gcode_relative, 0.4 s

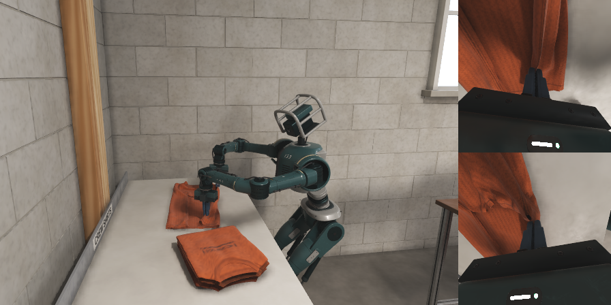R 470 -158 895, 6 1 -100, -100 5 -6, 2. L 561 130 847, 0 -1 -100, -89 46 -1, 3. Base. Camera 670 1663 1527, -14 -96 -23, -99 14 0

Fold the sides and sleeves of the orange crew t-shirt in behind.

T1 G91 G1 X4.4 Y-1.6 Z1.0 A0.0 B0.0 C0.0 S0.0
T2 G91 G1 X-15.0 Y8.4 Z13.7 A0.6 B1.5 C7.7 S5.2
